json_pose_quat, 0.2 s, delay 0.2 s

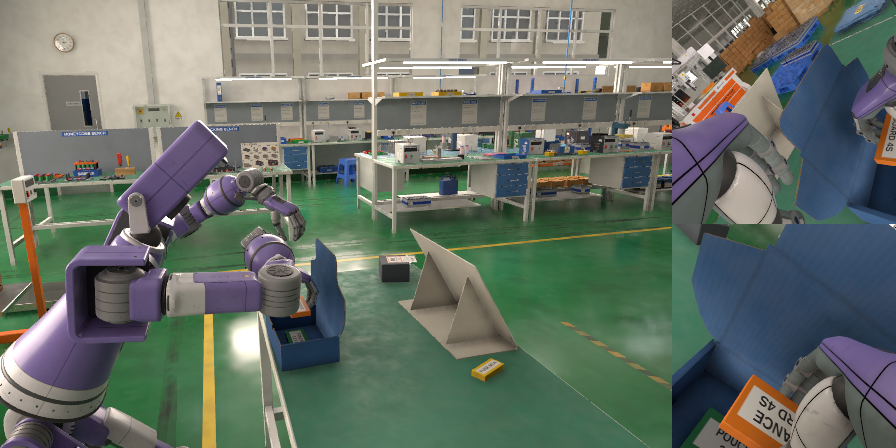R 480 116 132, 0 1 -100, 100 5 0, 51, tips 16 12 124, 21 78 125, 4 78 125, -12 77 122. L 493 293 282, 19 -3 -98, -77 62 -17, 25, tips 15 -26 124, 21 -67 125, 4 -67 125, -13 -67 122. Base. Camera 275 -1183 691, 23 94 -24, 97 -25 -2
{"right": {"position": [0.480, 0.116, 0.132], "rotation": [0.001, -0.691, -0.723, -0.003], "gripper": 0.051, "thumb": [0.016, 0.012, 0.124], "index": [0.021, 0.078, 0.125], "middle": [0.004, 0.078, 0.125], "ring": [-0.012, 0.077, 0.122]}, "left": {"position": [0.493, 0.293, 0.282], "rotation": [0.076, -0.432, 0.897, -0.056], "gripper": 0.025, "thumb": [0.015, -0.026, 0.124], "index": [0.021, -0.067, 0.125], "middle": [0.004, -0.067, 0.125], "ring": [-0.013, -0.067, 0.122]}, "base": [0.000, 0.000, 0.000]}

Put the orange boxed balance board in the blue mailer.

{"right": {"position": [0.483, 0.115, 0.054], "gripper": 0.036, "thumb": [0.016, 0.028, 0.122], "index": [0.020, 0.069, 0.124], "middle": [0.005, 0.074, 0.125], "ring": [-0.012, 0.075, 0.121]}, "left": {"index": [0.021, -0.068, 0.126]}}
